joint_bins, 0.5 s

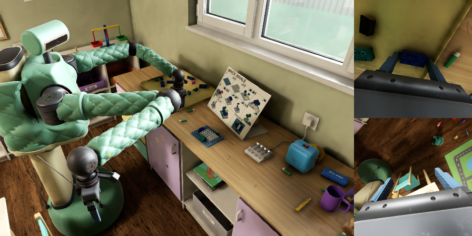R joints 94 13 78 123 81 97 43, 259 -764 958, 0 0 -100, 0 -100 0, 110. L joints 86 38 -96 103 85 -82 91, 769 116 745, 0 0 -100, 44 -90 0, 73. Torso joints 511. Camera 420 -1374 1712, 18 79 -58, 97 -24 -3

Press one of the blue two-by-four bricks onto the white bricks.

128 128 128 128 128 128 128 255 128 128 128 128 128 127 128 63 128
